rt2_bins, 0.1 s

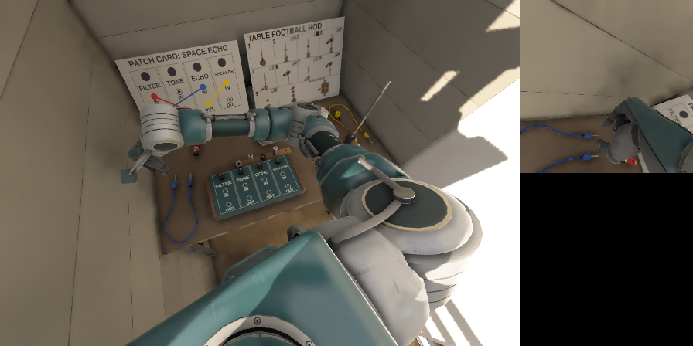R 471 92 919, -3 2 -100, 75 66 -1, 13, tips 15 27 124, 15 66 125, 6 44 74, -10 40 66, -22 39 59. Head -30 63. Camera 108 -34 1397, 39 -23 -89, -50 -87 0

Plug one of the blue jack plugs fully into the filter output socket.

0 129 131 121 119 119 136 220 128 128 128 128 128 128 128 128 128 128 128 128 128 128 128 128 128
